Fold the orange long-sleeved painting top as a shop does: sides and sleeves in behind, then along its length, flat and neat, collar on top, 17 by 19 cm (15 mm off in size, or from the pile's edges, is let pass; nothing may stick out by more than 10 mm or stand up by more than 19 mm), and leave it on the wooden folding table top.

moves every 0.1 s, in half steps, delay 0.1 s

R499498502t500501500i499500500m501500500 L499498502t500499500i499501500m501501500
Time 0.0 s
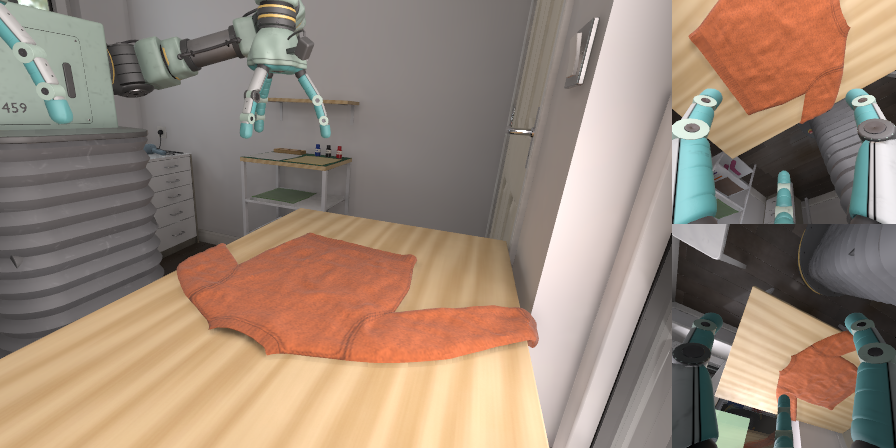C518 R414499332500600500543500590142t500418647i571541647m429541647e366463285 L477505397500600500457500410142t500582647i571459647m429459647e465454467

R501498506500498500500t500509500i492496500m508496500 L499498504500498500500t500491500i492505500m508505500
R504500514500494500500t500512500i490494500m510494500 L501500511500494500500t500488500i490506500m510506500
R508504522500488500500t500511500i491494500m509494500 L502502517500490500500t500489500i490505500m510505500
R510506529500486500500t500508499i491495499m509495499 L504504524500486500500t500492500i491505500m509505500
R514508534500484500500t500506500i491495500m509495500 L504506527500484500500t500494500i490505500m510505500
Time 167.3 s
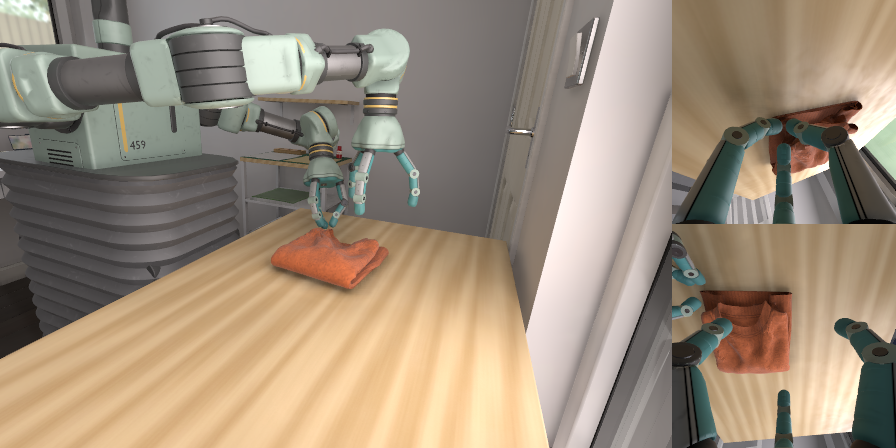C518 R521534399502600498554498416125t500429646i561535647m439535647e461485362 L500558435513589456599489507018t500512647i510495647m476486646e489518530

R478488467505500504500 L506488521
R480490471505500504500 L506486518
R483490476 L506488515
R489494486 L502490510
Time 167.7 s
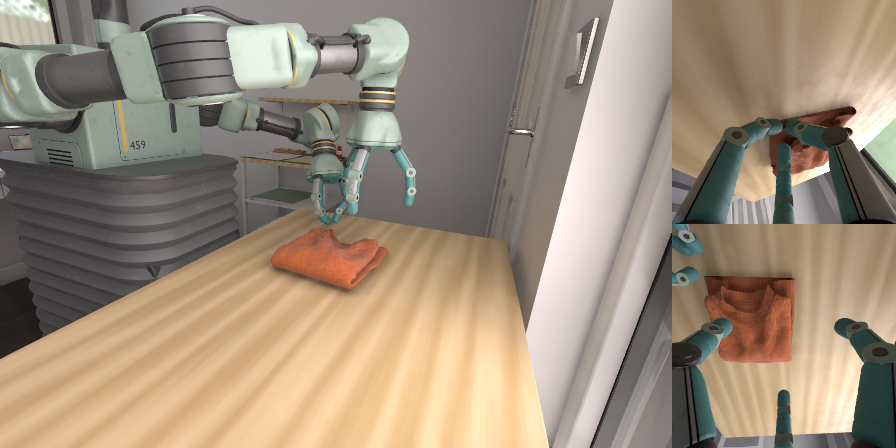C518 R518533394499600501554501416125t500429646i561535647m439535647e459484356 L501556438513589456599489507018t500512647i510495647m476486646e488516533

R493496492
hold
hold
R497496495501504498500 L500496500500500503500t500508500i507496500m507504500
R495496491503510500500 L502494501t500517500i515491500m500500501
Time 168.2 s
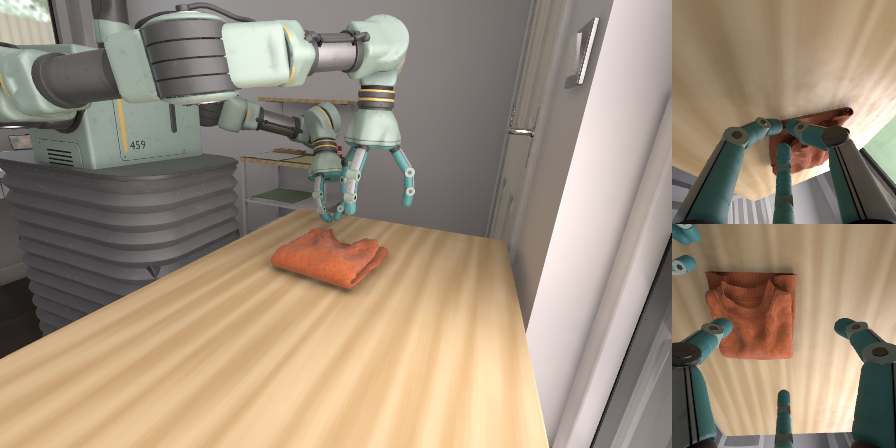C518 R517533393499600501554502416125t500429646i561535647m439535647e459484355 L502556439513589456599489507019t500513647i511494647m477486646e488516533

R494496488503514500500 L505492504499500504500t500524500i521488500m492495500
R493498487502516501500 L506492505497502503500t500526500i524486500m482490500
R494496485502518501500 L508490506496502505500t500526500i524486500m478487500
R495496483502520501500 L508490506495502506500t500526500i524486500m476486500
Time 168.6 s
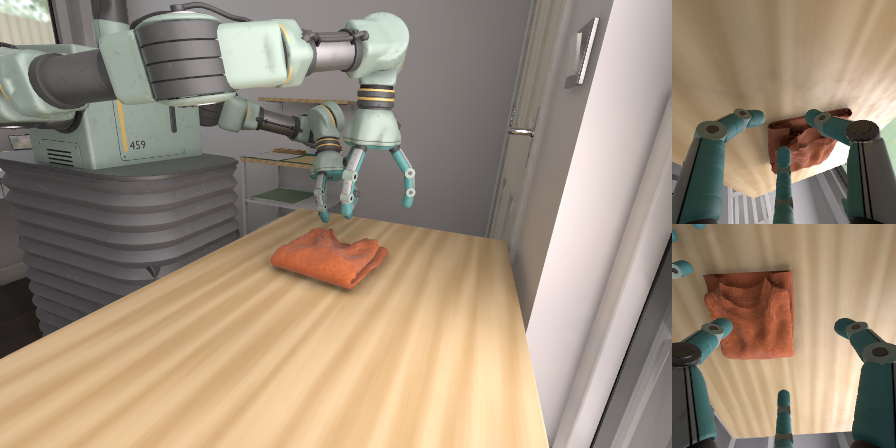C518 R517532391499600503546503411125t500429646i561535647m439535647e458485353 L503555440510589455599492506070t500544647i536479647m463479647e487515535

R494496482502522501500 L511490506495502506500t500523500i522487500m478488500
R492496481502524501500 L511490506497502507500m486492499
R492496478503526503500 L512490507497502507500
R492496478503526503500e496514489 L513488506495502509500
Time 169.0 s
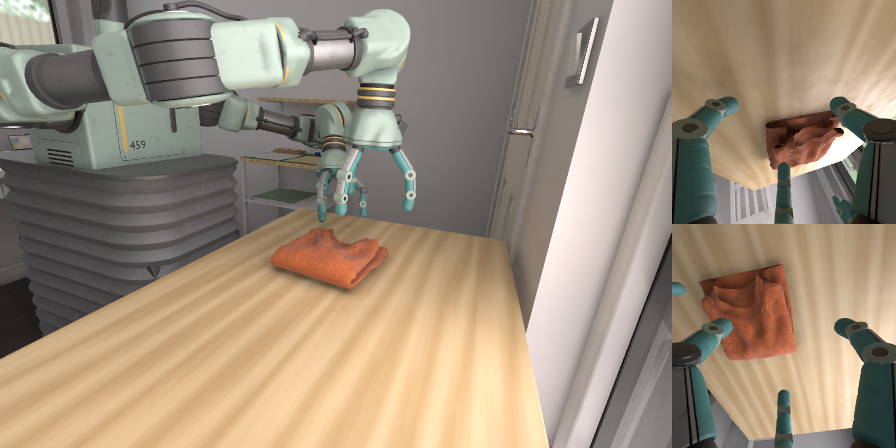C518 R516532388499600504533504406125t500429646i561535647m439535647e457485350 L505554441506588453600496505117t500566647i558467647m443467647e486515536

R492496475503528503500 L515488507494502508500
R493498477502528501500 L513490506494502508500
R492496475502532501500 L515490507495502509500
R490496474502532501500 L516490505494502511500
